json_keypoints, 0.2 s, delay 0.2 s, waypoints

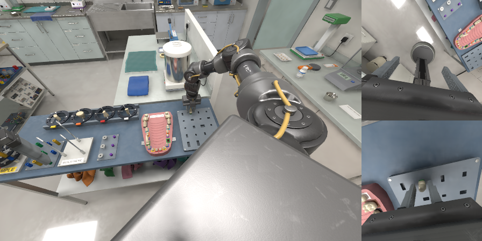R 479 -549 42, 0 0 -100, -62 -79 0, 31. L 372 112 462, 0 0 -100, 0 -100 0, 110. Base. Head -47 52. Camera 103 -55 717, 43 -45 -78, -73 -69 0
{"right": {"points": [479.9, -549.8, 162.1, 495.0, -529.3, 42.1, 463.7, -569.4, 42.1]}, "left": {"points": [371.6, 112.4, 582.5, 371.6, 47.3, 462.5, 371.4, 177.3, 462.4]}, "base": [0.0, 0.0, 0.000], "head": [-0.813, 0.901]}

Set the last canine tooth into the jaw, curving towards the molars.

{"right": {"points": [477.9, -549.0, 157.5, 493.3, -528.6, 37.6, 462.2, -568.8, 37.5]}, "left": {"points": [370.9, 111.4, 582.5, 371.1, 46.3, 462.5, 370.8, 176.3, 462.4]}, "base": [0.1, 0.0, 0.000]}
